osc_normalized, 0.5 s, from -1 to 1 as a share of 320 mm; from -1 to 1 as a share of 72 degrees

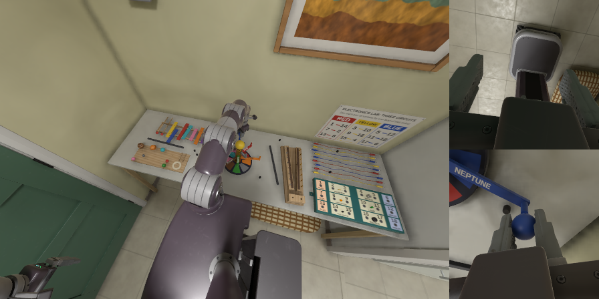R 19 -719 95, 0 0 -100, 74 -67 0, 26. L 422 158 313, 0 0 -100, 0 -100 0, 94. Base. Head -75 58. Camera -42 -70 922, 14 -51 -85, -97 -26 0

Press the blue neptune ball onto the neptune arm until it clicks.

[-0.001, -0.001, -0.026, 0.000, 0.000, 0.000, 1.00, 0.000, 0.001, 0.000, 0.000, 0.000, 0.000, -1.00, 0.000, 0.000, 0.000, 0.000, 0.000]
